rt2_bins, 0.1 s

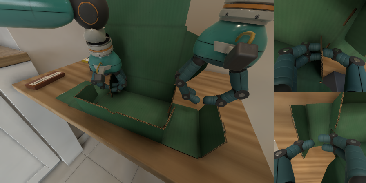R 399 -73 89, 2 10 -99, 20 97 10, 10, tips 0 -21 130, 12 4 131, -12 10 131. L 488 171 27, 24 4 -97, -17 99 0, 0, tips 0 11 129, 12 -6 130, -12 -4 129. Base. Head 12 35. Camera 193 18 240, 80 17 -57, 21 -98 0

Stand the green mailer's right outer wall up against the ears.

0 128 127 128 130 128 128 238 128 128 128 128 128 128 128 127 128 128 128 128 128 128 128 254 128 128 128 128 128 128 128 128 128 128 128 128 128 128
